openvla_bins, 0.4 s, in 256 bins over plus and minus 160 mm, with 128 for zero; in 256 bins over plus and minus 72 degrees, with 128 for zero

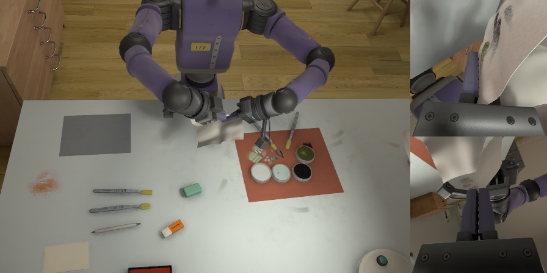R 41 -55 918, 58 17 80, -12 -95 30, 1. L 61 -50 1022, -83 25 51, -56 -30 -77, 2. Camera 958, 9 -55 -83

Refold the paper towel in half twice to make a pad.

128 128 128 128 128 128 0 128 128 128 127 128 128 2
